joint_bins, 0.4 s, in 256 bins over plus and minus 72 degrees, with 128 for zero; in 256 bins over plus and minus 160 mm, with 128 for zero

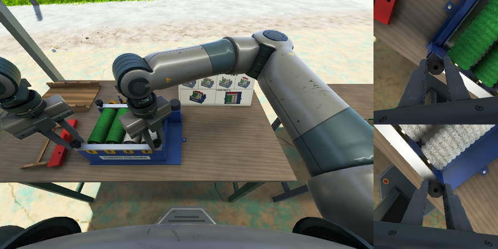R joints 93 0 -85 118 -85 93 -104, 372 108 148, -1 0 -100, 66 -75 0, 27. L joints 102 81 -94 139 97 -94 104, 373 394 147, 0 0 -100, 72 -70 0, 28. Torso joints 677. Base. Head 0 52. Camera 130 3 567, 61 0 -79, 0 -100 0

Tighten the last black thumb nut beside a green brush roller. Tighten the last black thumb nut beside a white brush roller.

131 128 125 128 129 124 214 0 126 128 131 128 128 128 41 0 127 128 128 128 128 128
